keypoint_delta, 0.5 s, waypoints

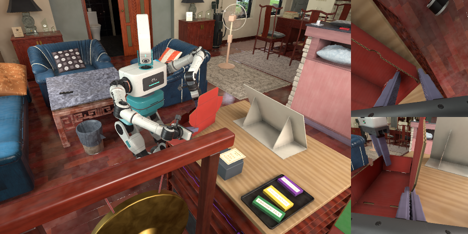R 123 770 1097, 62 37 69, 73 3 -68, 2. L 160 770 1322, 26 97 2, -5 0 100, 48. Base. Camera 1680, 0 53 85, 100 0 0

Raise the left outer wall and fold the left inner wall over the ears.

R502504502499500501492500507 L500509503530494474502494490 B500500500
